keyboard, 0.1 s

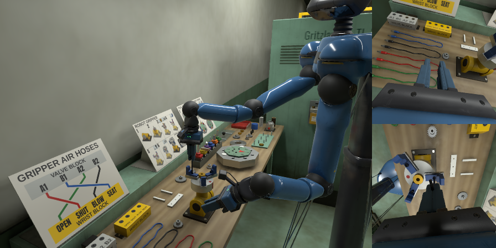R 15 477 1051, 0 100 -1, -94 1 34, 4. L 63 543 774, -74 57 35, 43 0 90, 20. Base. Camera 1542, -1 29 96, 100 3 0

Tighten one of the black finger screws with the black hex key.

R> a1 r6 s1 q1 x4
